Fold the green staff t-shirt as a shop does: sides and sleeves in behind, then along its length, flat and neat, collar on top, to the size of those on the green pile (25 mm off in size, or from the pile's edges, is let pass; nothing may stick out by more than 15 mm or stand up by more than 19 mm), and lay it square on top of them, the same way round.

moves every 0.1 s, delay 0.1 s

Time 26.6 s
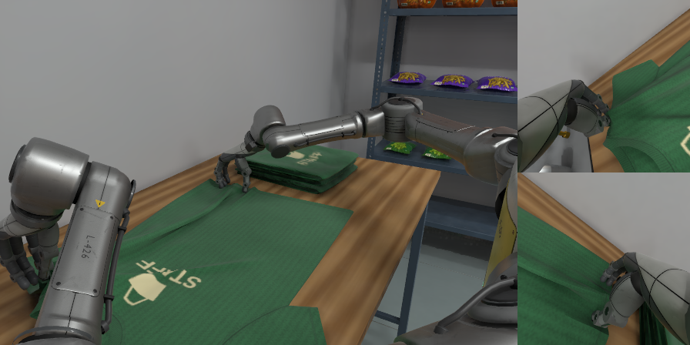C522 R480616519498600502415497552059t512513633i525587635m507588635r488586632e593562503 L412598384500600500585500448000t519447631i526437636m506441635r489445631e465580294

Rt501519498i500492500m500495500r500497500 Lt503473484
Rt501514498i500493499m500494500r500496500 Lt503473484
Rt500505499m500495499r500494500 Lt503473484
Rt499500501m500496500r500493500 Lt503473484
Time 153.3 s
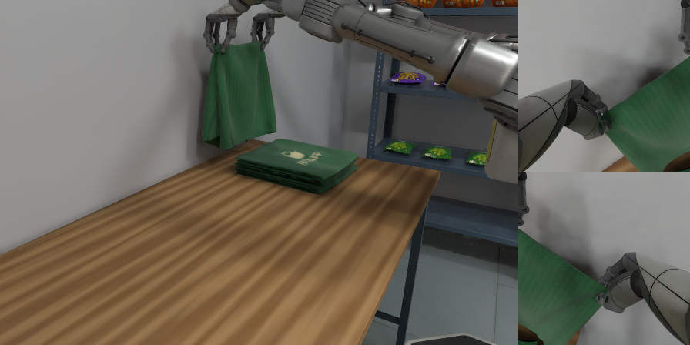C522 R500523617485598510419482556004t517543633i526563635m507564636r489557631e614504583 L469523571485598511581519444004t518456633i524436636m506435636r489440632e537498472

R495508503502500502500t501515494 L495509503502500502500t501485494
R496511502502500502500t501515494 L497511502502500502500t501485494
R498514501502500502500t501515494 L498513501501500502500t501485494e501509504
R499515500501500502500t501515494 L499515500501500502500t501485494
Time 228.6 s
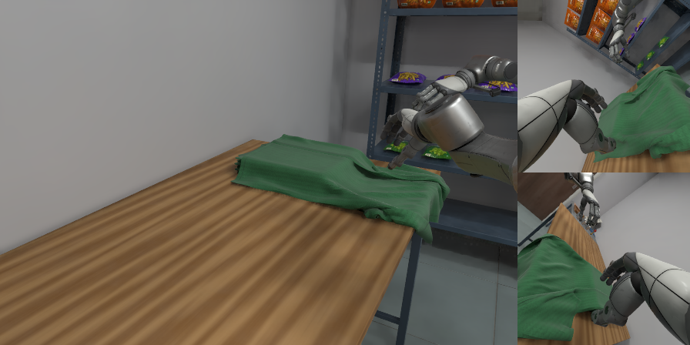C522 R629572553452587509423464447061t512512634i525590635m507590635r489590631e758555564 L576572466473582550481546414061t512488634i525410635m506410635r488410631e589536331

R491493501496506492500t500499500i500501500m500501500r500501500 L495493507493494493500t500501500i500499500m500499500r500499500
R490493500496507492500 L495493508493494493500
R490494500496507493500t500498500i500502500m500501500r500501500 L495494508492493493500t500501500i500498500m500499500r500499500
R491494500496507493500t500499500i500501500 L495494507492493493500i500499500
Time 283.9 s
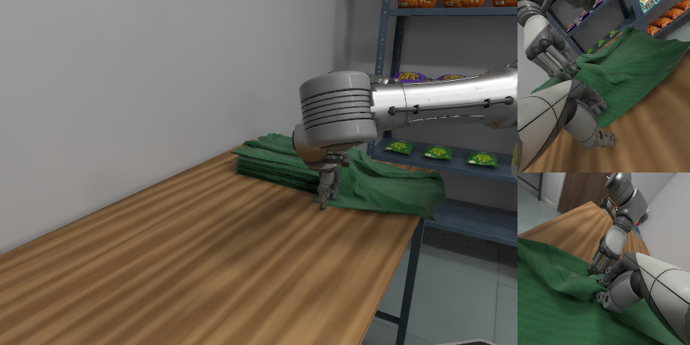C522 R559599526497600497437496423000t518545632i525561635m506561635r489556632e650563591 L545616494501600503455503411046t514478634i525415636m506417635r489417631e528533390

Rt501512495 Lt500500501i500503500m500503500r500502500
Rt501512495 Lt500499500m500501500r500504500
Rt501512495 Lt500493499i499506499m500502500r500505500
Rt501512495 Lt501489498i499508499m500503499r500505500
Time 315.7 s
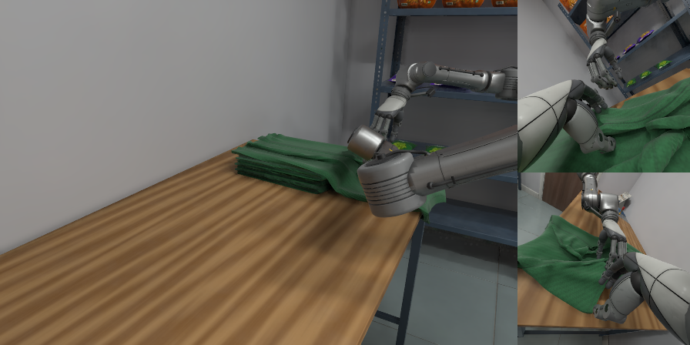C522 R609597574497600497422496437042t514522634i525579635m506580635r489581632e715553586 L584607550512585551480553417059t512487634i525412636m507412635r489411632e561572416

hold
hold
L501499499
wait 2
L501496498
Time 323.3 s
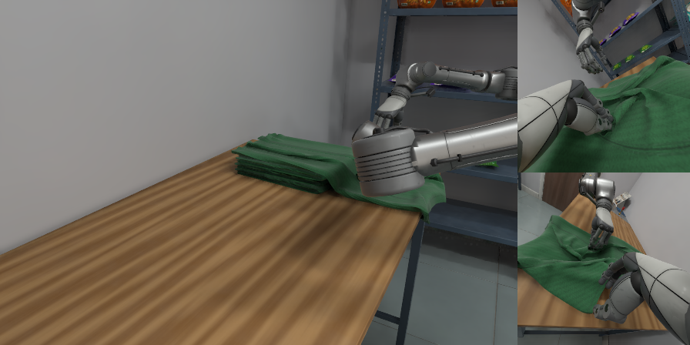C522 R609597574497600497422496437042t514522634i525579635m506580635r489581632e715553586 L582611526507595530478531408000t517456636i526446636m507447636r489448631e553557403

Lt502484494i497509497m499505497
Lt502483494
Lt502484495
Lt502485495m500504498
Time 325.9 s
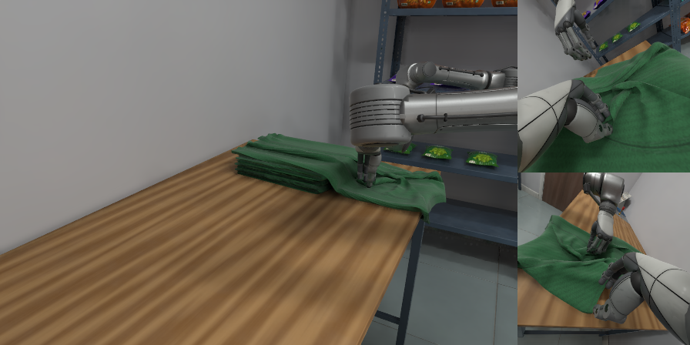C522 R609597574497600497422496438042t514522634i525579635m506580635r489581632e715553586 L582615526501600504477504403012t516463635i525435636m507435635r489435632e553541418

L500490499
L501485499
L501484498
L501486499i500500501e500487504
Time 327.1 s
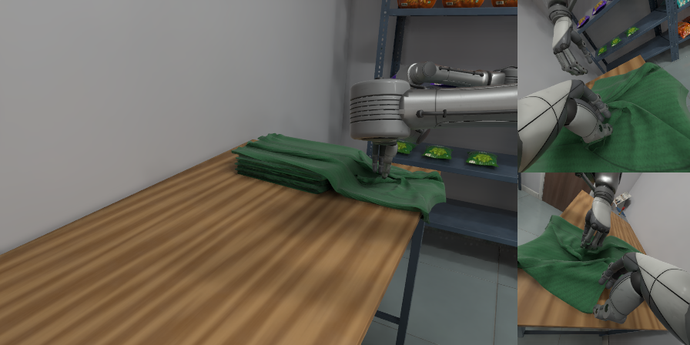C522 R609597574497600497422496437042t514522634i525579635m506580635r489581632e715553586 L594608526501600504477504403012t516463635i525435636m507435635r489435632e553539420

L502510499500500500500
L500514499
L500514498
L501511498
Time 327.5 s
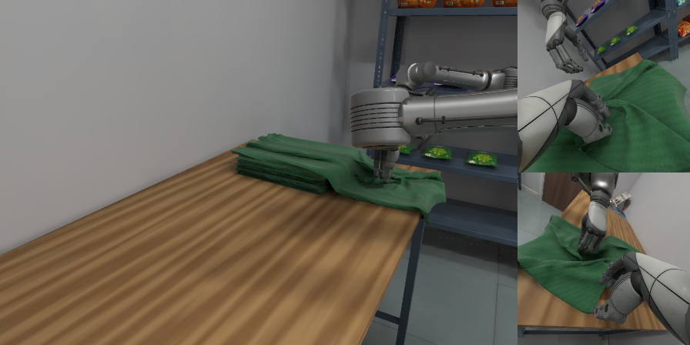C522 R609597574497600497422496437042t514522634i525579635m506580635r489581632e715553586 L594613526501600503477503403012t516463635i525435636m507435635r489435632e553543421

L501507498
hold
L500501499
hold
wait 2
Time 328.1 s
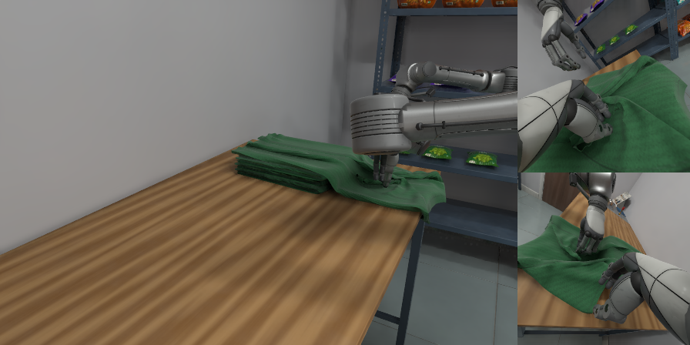C522 R609597574497600497422496438042t514522634i525579635m506580635r489581632e715553586 L595615526501600504477504403011t516463635i525436636m507435635r489435632e554545421

L500496498
L500492498
L501487499i500499499
L501483499
L501485499
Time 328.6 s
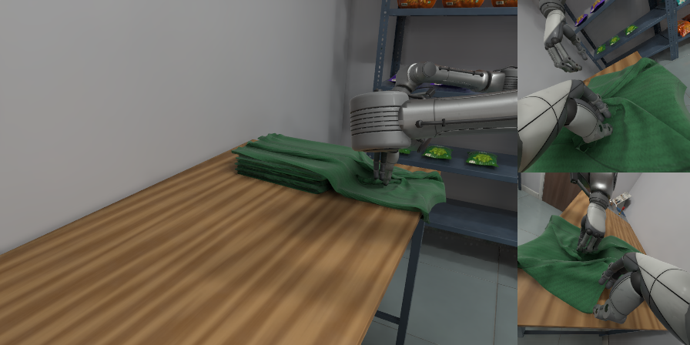C522 R609597574497600497422496437042t514522634i525579635m506580635r489581632e715553586 L595613526501600504477504403012t516463635i525436635m507435635r489435632e554543421

L502489500i500500501e500489505
L509494503
L516497507
L520499509
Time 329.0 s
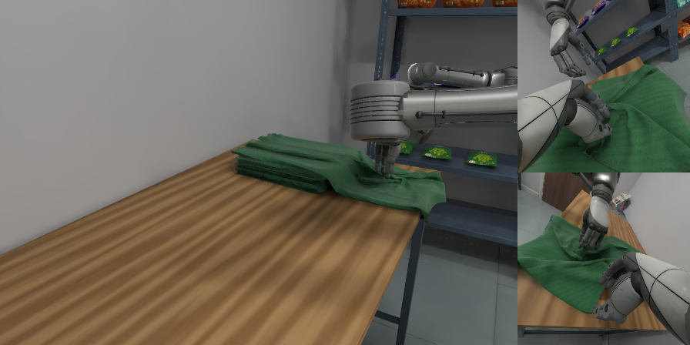C522 R609597574497600497422496437042t514522634i525579635m506580635r489581632e715553586 L596608527501600504477504403012t516463635i525435636m507435635r489435632e553540422

L519500509
L512502505
L505506501
L501511499
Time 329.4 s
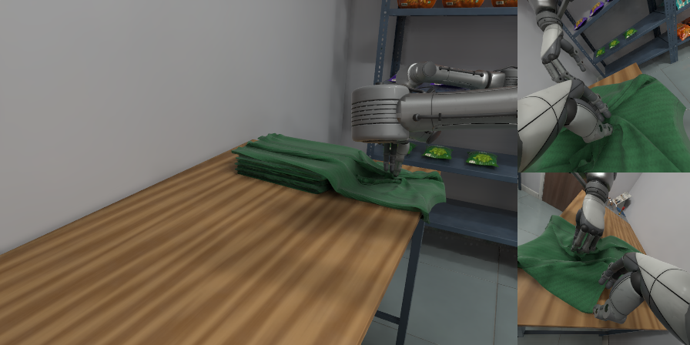C522 R609597574497600497422496438042t514522634i525579635m506580635r489581632e715553586 L603608531501600503477503403012t516463635i525435636m507435635r489435632e555542427

L501515499
L501514499
L501510499
L500505498
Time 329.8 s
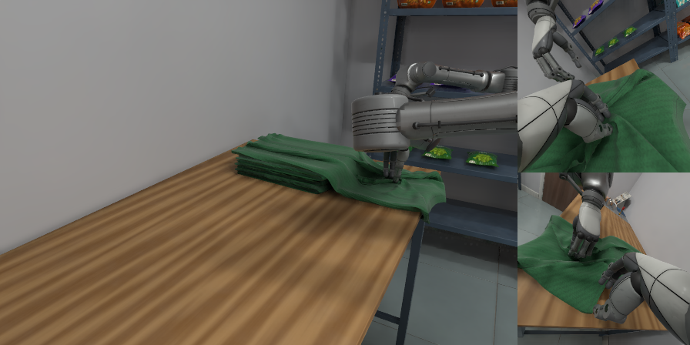C522 R609597574497600497422496437042t514522634i525579635m506580635r489581632e715553586 L603614531501600503477503403012t516463635i525435636m507435635r489435632e556547428

hold
hold
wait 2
L500496499
L500491499
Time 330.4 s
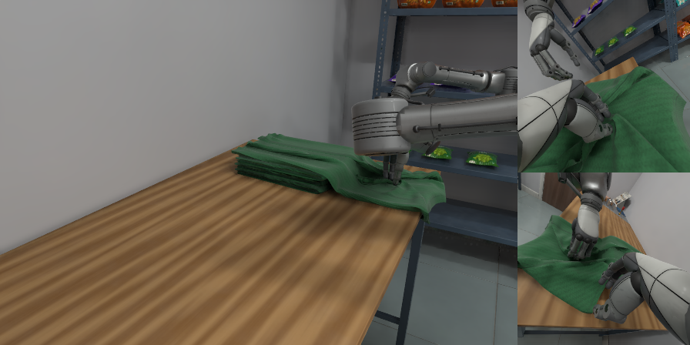C522 R609597574497600497422496438042t514522634i525579635m506580635r489581632e715553586 L603615531501600504477504403012t516463635i525435636m507435635r489435632e556548427

L500486499
L501484499
L501486498
L502490497
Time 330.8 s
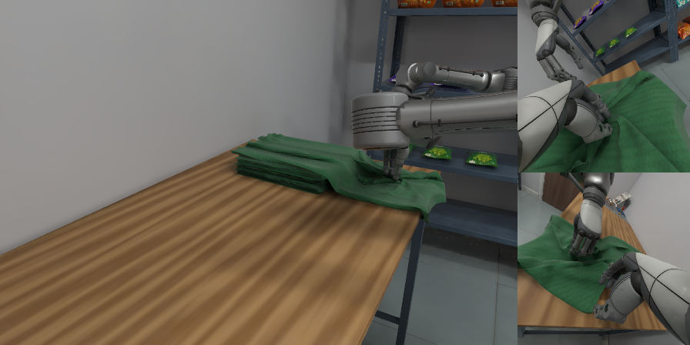C522 R609597574497600497422496437042t514522634i525579635m506580635r489581632e715553586 L603611531501600504477504403012t516463635i525435636m507435635r489435632e556545427

L506495491
L511498485e498501494
L513499481e498502493
L512500483
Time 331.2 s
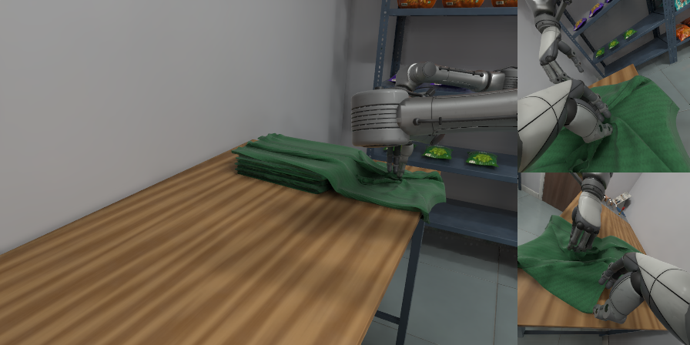C522 R609597574497600497422496437042t514522634i525579635m506580635r489581632e715553586 L606608528501600504477504403012t516463635i525435636m507435635r489435632e555544426

L508503489
L503507495
L501512499
L501515499
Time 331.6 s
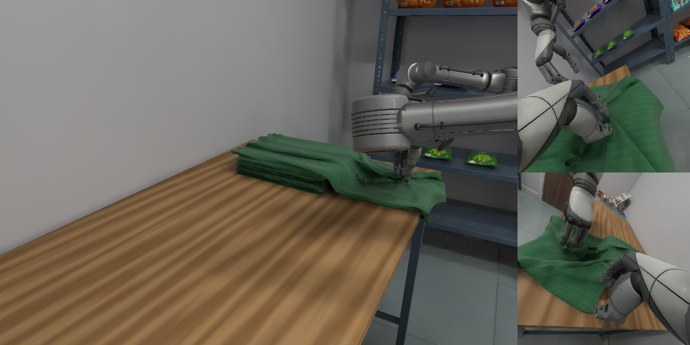C522 R609597574497600497422496438042t514522634i525579635m506580635r489581632e715553586 L609610523501600504477504403012t516463635i525435636m507435635r489435632e555546423

L500513499
L500510498
hold
hold
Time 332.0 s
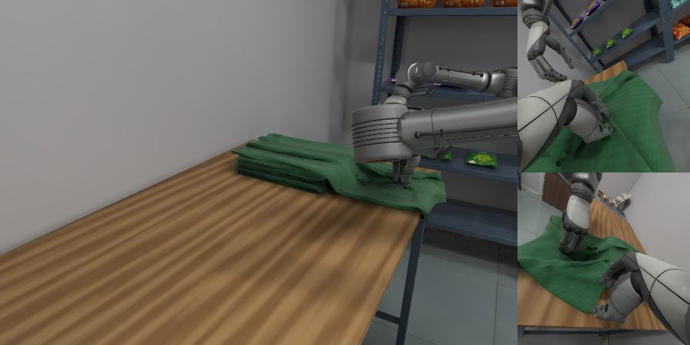C522 R609597574497600497422496437042t514522634i525579635m506580635r489581632e715553586 L609615524501600503477504403012t516463635i525435636m507435635r489435632e555551423

hold
L500496499
L499491499t500501500r500499500
L499484498
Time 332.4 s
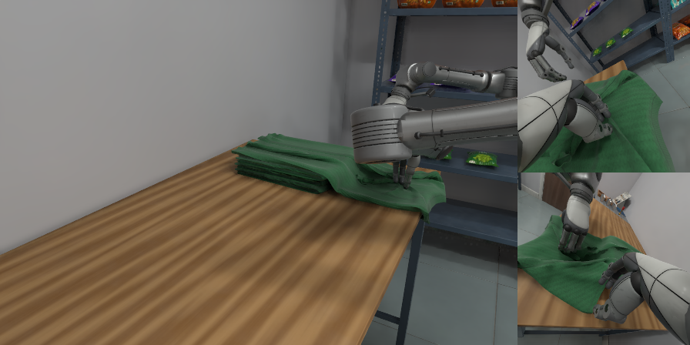C522 R609597574497600497422496438042t514522634i525579635m506580635r489581632e715553586 L609615524501600503477504403012t516463634i525435636m507435635r489435632e555550423

L498479497t500501500i500499500m500499500
L497476496t500501500
L496476494r500499500
L494478493t500501500i500499500m500499500
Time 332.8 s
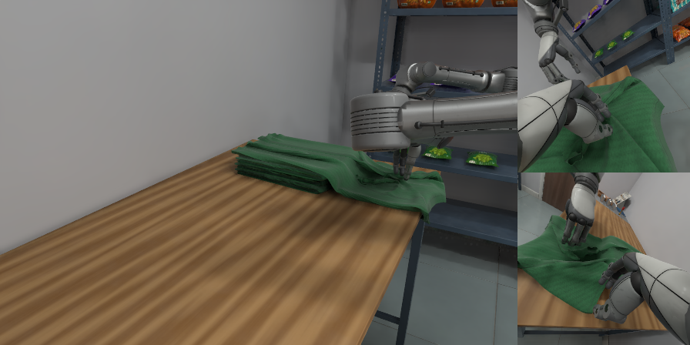C522 R609597574497600497422496437042t514522634i525579635m506580635r489581632e715553586 L608606523501600504477504403014t516464634i525434636m507434635r489434632e554545422

L493480492e496478493
L491482490t500501500i500499500m500499500r500499500
L490483488
L488483485500501500500t500502500i500498500m500498500r500498500
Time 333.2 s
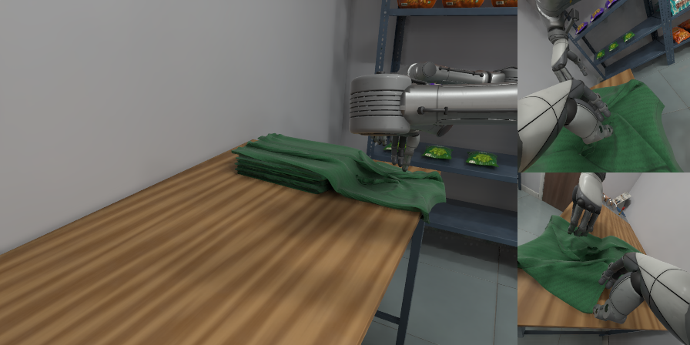C522 R609597574497600497422496437042t514522634i525579635m506580635r489581632e715553586 L604599519501600504477504403016t516465634i525433636m507433635r489433632e552536419

L487483483t500501500i500499500m500499500r500499500
L486485482500501500500t500502500i500498500m500498500r500498500
L484487480499501500500t500501500i500499500m500499500r500499500
L483488478t500503500i500497500m500497500r500498500
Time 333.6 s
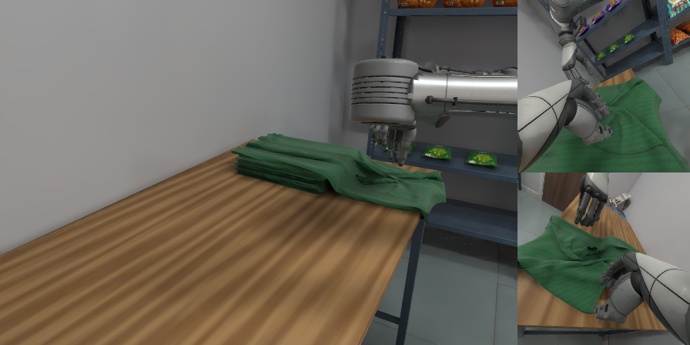C522 R609597574497600497422496437042t514522634i525579635m506580635r489581632e715553586 L598592513501600504476504403019t516467634i525432636m507432635r489431632e550529410

L481488476500501500500t500501500i500499500m500499500r500499500
L480490474500502500500t500503500i500497500m500497500r500497500
L479492473t500501500i500499500m500499500r500499500
L480495474500501500500t500503500i500497500m500497500r500497500e503483473
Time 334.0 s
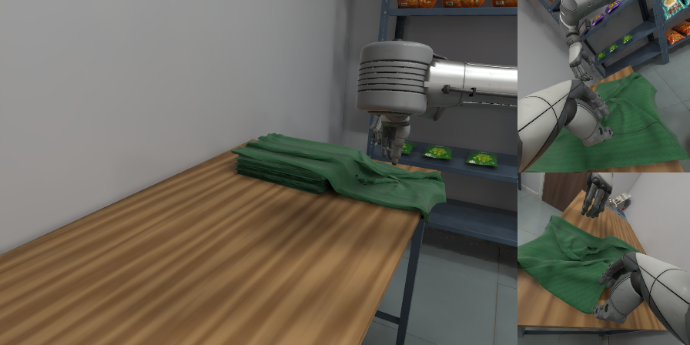C522 R609597574497600497422496438042t514522634i525579635m506580635r489581632e715553586 L590588503501600504474504404024t515470634i525429636m507429635r489428632e550522398

L482496477500501500500t500501500i500499500m500499500r500499500e503485475
L486497482499501500500t500502500i500498500m500498500r500498500
L490499487499501500500
L495499493
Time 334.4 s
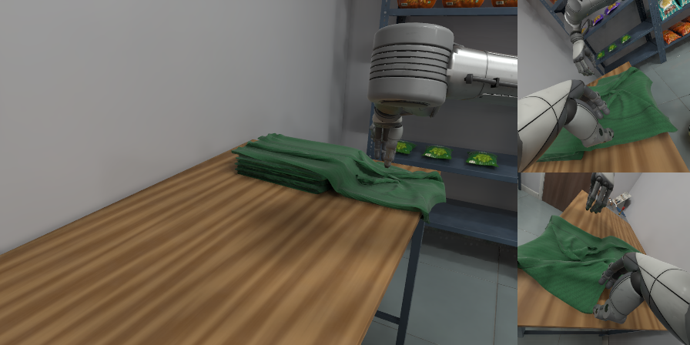C522 R609597574497600497422496438042t514522634i525579635m506580635r489581632e715553586 L583587494501600504472504404028t515471634i525427636m507427635r489427632e551517387

L498499497
hold
hold
hold
hold
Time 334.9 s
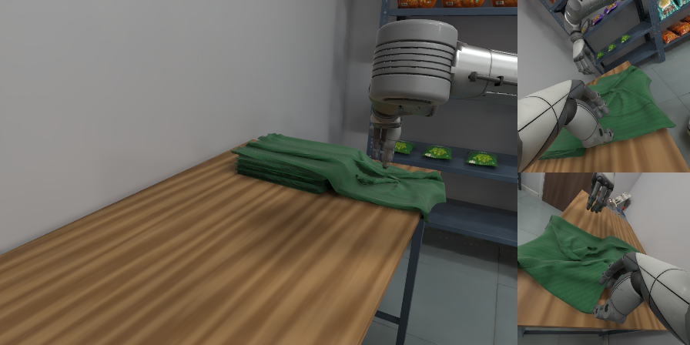C522 R609597574497600497422496437042t514522634i525579635m506580635r489581632e715553586 L582587493501600503472503404029t515472634i525426636m507426635r489426632e551516385

R500499499500498500500 L499499498
R499500499500495500500m500499500r500499500 L496499497t500501500
R498502498501491500500t500502500i500498500m500499500 L493498497
R497503498501488500500t500507499i499495499m500499500r500499500 L490497496r500499500
R497504498500486500500t500500501i500499500m500501500 L488496495500501500500i500499500m500499500
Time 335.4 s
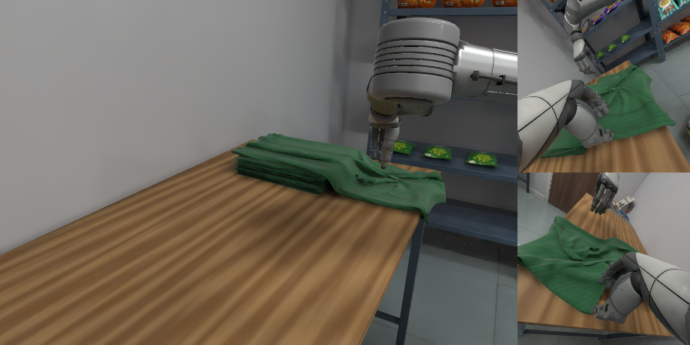C522 R608597574497600498427496432041t514522634i525579635m506580635r489580632e713553586 L580587493501600503472504404030t515472634i525426636m507426635r489426632e552515384

R497505499500485500500t500504500i500497500m500498500r500499500 L486496494
R496507499500485500500t500498501i500502501 L486496494501501500500t500501500
R496507499500486500500i500501500m500499500r500499500 L486496494501501500500
R497507498500487499500m500499500 L486496494501502500500r500499500
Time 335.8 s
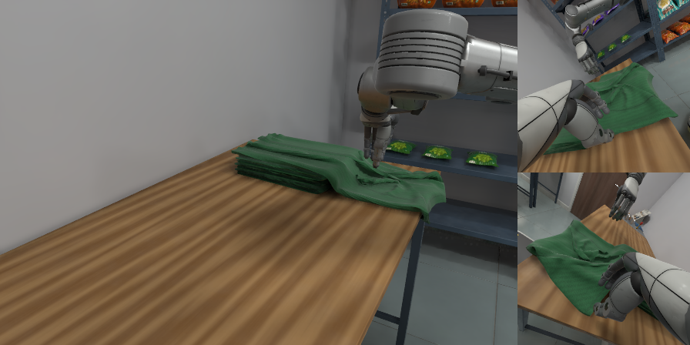C522 R607600574497600497442496418035t515526634i525576635m506578635r489579632e706556585 L575585491501600504471504404031t515473634i525426636m507425636r489425632e552513381

R498508499501488499500r500499500 L485496493i500499500m500499500
R498509499501489500500 L485496493500502500500
R498509498500490500500t500501500i500499500r500499500 L485496494t500501500
R499509499500491500500 L485496494500502500500
